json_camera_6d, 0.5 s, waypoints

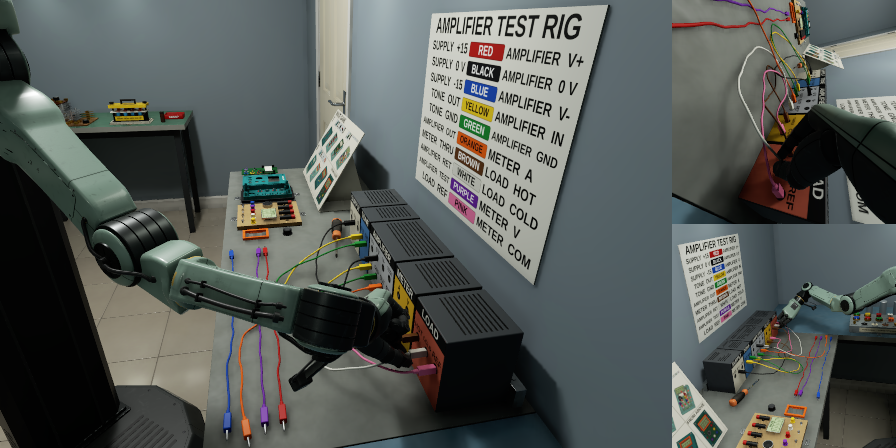R 110 216 682, 65 64 41, -13 -44 89, 0, tips 20 44 148, 22 68 150, 8 54 85, -14 49 77. Base. Camera 576, 1 -90 -44
{"arm": {"position": [0.110, 0.216, 0.682], "rotation": [-0.747, 0.633, 0.203, -0.127, -0.435, 0.891], "gripper": 0.000, "thumb": [0.020, 0.044, 0.148], "index": [0.022, 0.068, 0.150], "middle": [0.008, 0.054, 0.085], "ring": [-0.014, 0.049, 0.077]}, "base": [0.000, 0.000, 0.000]}

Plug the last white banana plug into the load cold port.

{"arm": {"position": [0.103, 0.217, 0.682], "rotation": [-0.745, 0.635, 0.204, -0.127, -0.435, 0.891], "gripper": 0.000, "thumb": [0.019, 0.044, 0.149], "index": [0.021, 0.071, 0.150], "middle": [0.008, 0.052, 0.089], "ring": [-0.014, 0.048, 0.079]}, "base": [0.000, 0.000, -0.001]}
